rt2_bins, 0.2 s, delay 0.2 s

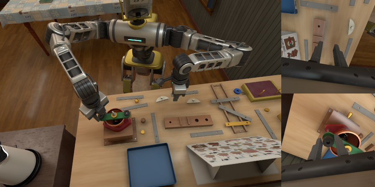R 516 -71 204, 0 0 -100, -89 45 0, 33. L 349 250 222, 0 0 -100, -97 -23 0, 29. Base. Camera 776 206 827, -55 -16 -82, -22 97 -4

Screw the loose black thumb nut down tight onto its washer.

0 128 128 128 128 128 211 179 128 128 128 128 128 128 188 128 128 128
